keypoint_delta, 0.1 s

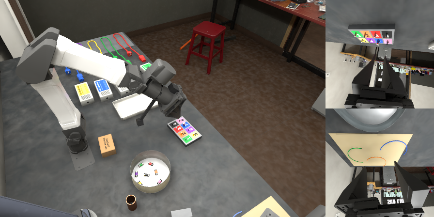R 216 548 74, 37 89 25, -66 7 75, 75. L 49 588 550, 71 68 17, -25 1 97, 24. Camera 671, 0 71 70, 100 0 0

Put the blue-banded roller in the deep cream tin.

L505509497505493504507494495
